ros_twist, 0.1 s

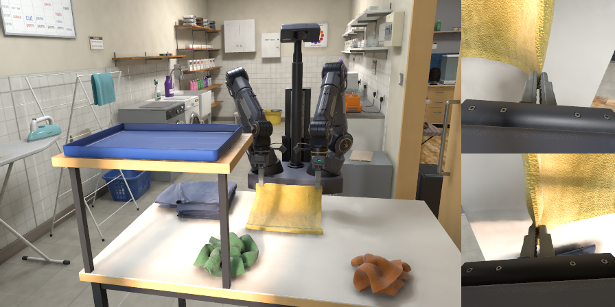R 437 -116 892, 18 0 -98, 98 0 18, 4. L 436 110 893, 19 0 -98, -98 0 -19, 4. Base. Camera 1853 92 1415, -94 -22 -27, -22 97 -3

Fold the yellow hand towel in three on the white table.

right_twist: {linear: {x: -0.090, y: -0.001, z: -0.005}, angular: {x: -0.02, y: -0.06, z: 0.00}}
right_gripper: {position: 0.005}
left_twist: {linear: {x: -0.088, y: 0.004, z: -0.004}, angular: {x: 0.00, y: -0.03, z: 0.00}}
left_gripper: {position: 0.005}
cmd_vel: {linear: {x: 0.000, y: 0.000}, angular: {z: 0.00}}
